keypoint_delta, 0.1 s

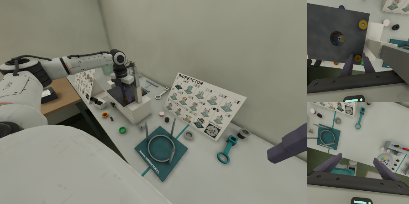R 287 203 36, 0 100 0, 81 0 -59, 128. L -168 423 498, 0 100 0, 88 0 -48, 33. Base. Head 36 42. Camera 1364, 0 67 74, 100 0 0

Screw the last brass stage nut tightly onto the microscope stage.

R500500500 L500500500487500503513500496 B500500500
